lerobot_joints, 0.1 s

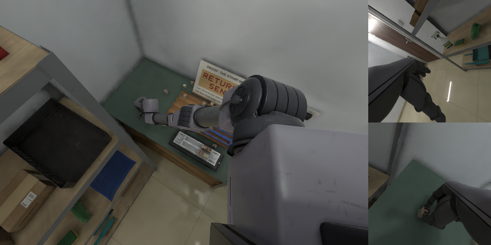R joints 18 18 31 -17 -17 51, 490 -523 811, 5 -2 -100, 80 -60 5, 5, tips 15 31 124, 22 59 126, 5 43 73, -11 40 65, -27 38 59. L joints -34 4 123 146 57 -149, 277 281 932, -1 34 -94, -92 -37 -12, 96, tips 15 12 123, 26 -105 124, 5 -106 125, -16 -106 122, -40 -102 103. Torso joints 661. Base. Head -83 66. Camera 167 -59 1751, 5 -40 -91, -99 -12 0
{"right_j1.pos": 18.5, "right_j2.pos": 17.8, "right_j3.pos": 30.7, "right_j4.pos": -17.1, "right_j5.pos": -17.1, "right_j6.pos": 51.4, "right_grip.pos": 5, "right_thumb_x.pos": 14.9, "right_thumb_y.pos": 31.1, "right_thumb_z.pos": 124.4, "right_index_x.pos": 21.5, "right_index_y.pos": 59.3, "right_index_z.pos": 125.6, "right_middle_x.pos": 5.0, "right_middle_y.pos": 43.4, "right_middle_z.pos": 73.4, "right_ring_x.pos": -11.3, "right_ring_y.pos": 40.2, "right_ring_z.pos": 65.4, "right_little_x.pos": -27.0, "right_little_y.pos": 37.6, "right_little_z.pos": 58.9, "left_j1.pos": -34.4, "left_j2.pos": 4.5, "left_j3.pos": 123.2, "left_j4.pos": 145.9, "left_j5.pos": 57.2, "left_j6.pos": -149.0, "left_grip.pos": 100, "left_thumb_x.pos": 15.1, "left_thumb_y.pos": 12.0, "left_thumb_z.pos": 123.1, "left_index_x.pos": 25.9, "left_index_y.pos": -105.4, "left_index_z.pos": 124.4, "left_middle_x.pos": 5.0, "left_middle_y.pos": -106.2, "left_middle_z.pos": 125.3, "left_ring_x.pos": -16.1, "left_ring_y.pos": -106.2, "left_ring_z.pos": 121.7, "left_little_x.pos": -39.7, "left_little_y.pos": -102.0, "left_little_z.pos": 103.2, "t1.pos": 661.0, "forward.pos": 0.0, "left.pos": 0.0, "turn_left.pos": 0.0, "pan.pos": -83.2, "tilt.pos": 65.9}

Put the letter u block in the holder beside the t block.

{"right_j1.pos": 16.5, "right_j2.pos": 18.3, "right_j3.pos": 36.0, "right_j4.pos": -13.7, "right_j5.pos": -20.4, "right_j6.pos": 48.6, "right_grip.pos": 0, "right_thumb_x.pos": 16.9, "right_thumb_y.pos": 45.7, "right_thumb_z.pos": 119.5, "right_index_x.pos": 20.6, "right_index_y.pos": 47.0, "right_index_z.pos": 120.1, "right_middle_x.pos": 5.0, "right_middle_y.pos": 43.4, "right_middle_z.pos": 70.4, "right_ring_x.pos": -11.3, "right_ring_y.pos": 40.2, "right_ring_z.pos": 62.4, "right_little_x.pos": -27.0, "right_little_y.pos": 37.5, "right_little_z.pos": 56.9, "left_j1.pos": -34.5, "left_j2.pos": 4.4, "left_j3.pos": 123.2, "left_j4.pos": 145.9, "left_j5.pos": 57.1, "left_j6.pos": -149.0, "left_grip.pos": 100, "left_thumb_x.pos": 15.0, "left_thumb_y.pos": 12.0, "left_thumb_z.pos": 123.1, "left_index_x.pos": 25.9, "left_index_y.pos": -105.4, "left_index_z.pos": 124.4, "left_middle_x.pos": 5.0, "left_middle_y.pos": -106.2, "left_middle_z.pos": 125.3, "left_ring_x.pos": -16.1, "left_ring_y.pos": -106.4, "left_ring_z.pos": 121.7, "left_little_x.pos": -39.7, "left_little_y.pos": -102.0, "left_little_z.pos": 103.2, "t1.pos": 661.0, "forward.pos": -0.1, "left.pos": -0.1, "turn_left.pos": 0.0, "pan.pos": -83.2, "tilt.pos": 65.9}
